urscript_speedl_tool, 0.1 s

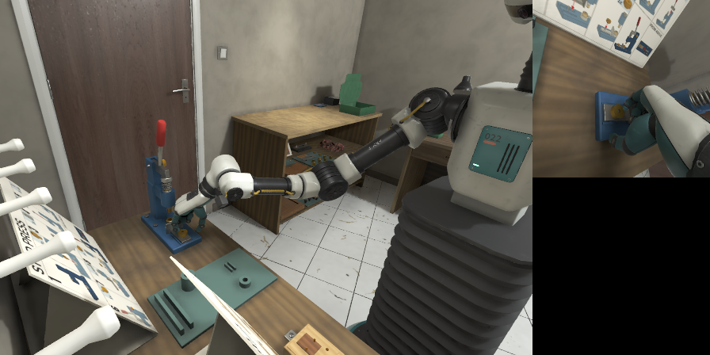R -196 513 697, -4 99 14, -98 -1 -22, 26, tips 14 21 124, 14 82 126, 6 43 74, -10 40 66, -21 39 60. Base. Camera 559, 3 42 90, 100 -7 0

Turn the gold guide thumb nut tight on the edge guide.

speedl(in_tool([-0.010, -0.054, 0.000, 0.00, 0.00, 0.00]), a=5)
rq_move(202)
set_thumb([0.000, 0.000, 0.000])
set_index([0.003, -0.021, -0.002])
set_middle([0.000, 0.000, 0.000])
set_ring([0.000, 0.000, 0.000])
set_little([0.000, 0.000, 0.000])
set_base([0.000, 0.000, 0.00])
